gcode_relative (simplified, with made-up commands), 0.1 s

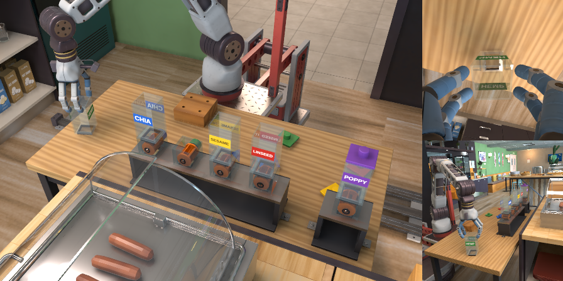R 844 -205 120, 0 1 -100, 90 44 0, 64, tips 19 -40 147, 18 39 146, -18 39 147, -18 -39 147. Base. Camera 1538 699 865, -65 -40 -65, -52 86 -1

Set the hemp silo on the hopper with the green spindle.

G91 G1 X0.2 Y0.0 Z-3.0 A0.0 B0.0 C0.0 S30.9
M100 (thumb) 0.0 -1.1 0.4
M100 (index) 0.0 2.3 0.4
M100 (middle) 0.0 1.3 0.4
M100 (ring) 0.0 -1.7 0.4
